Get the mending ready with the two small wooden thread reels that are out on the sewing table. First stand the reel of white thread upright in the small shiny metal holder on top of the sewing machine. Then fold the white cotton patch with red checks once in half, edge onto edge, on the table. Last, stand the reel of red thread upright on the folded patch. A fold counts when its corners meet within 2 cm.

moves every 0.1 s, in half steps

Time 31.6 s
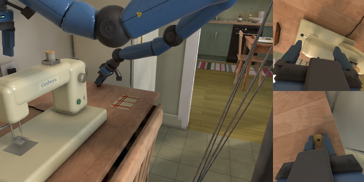C522 R447613555445579528546500589028e544534505 L404540397483598503515500599094e486515385

R503474497
R509460489
R520448475
R536456455500496500500
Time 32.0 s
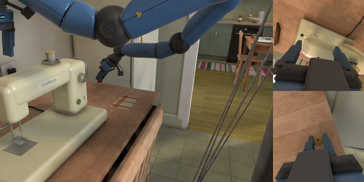C522 R450603551445579528546500589028e552542500 L404540397483598503515500599094e486515385

R553476435500490500500
R562492424502488501500
R565500419500488500500
R565502419500488500500
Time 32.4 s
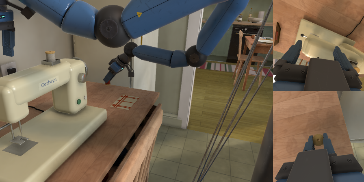C522 R464601534443579523538500593028e569554489 L404540397483598503515500599094e486515385

R563502419500490500500
R563504419500490500500
R565502419500488500500
R563502422499490502500
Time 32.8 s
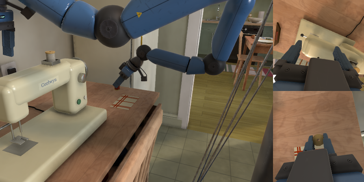C522 R479602516441579519530500595028e586560480 L404540397483598503515500599094e486515385

R558502428499490502500
R548502441500492500500
R533502460498494499500
R516502477
